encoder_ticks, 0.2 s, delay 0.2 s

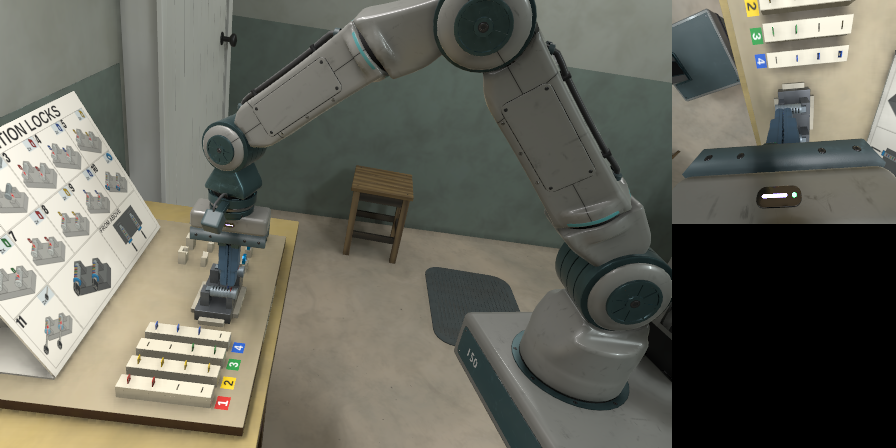R joints 12 36 -15 98 12 47 -109, 549 -204 921, 0 0 -100, 98 -21 0, 0. Torso joints 519. Base. Camera 572 464 1390, -23 -85 -47, -97 19 14
2184,2458,1882,3167,2180,2583,802,0,519,0,0,2048

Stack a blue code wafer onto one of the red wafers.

2186,2463,1884,3168,2182,2576,801,0,519,0,0,2048
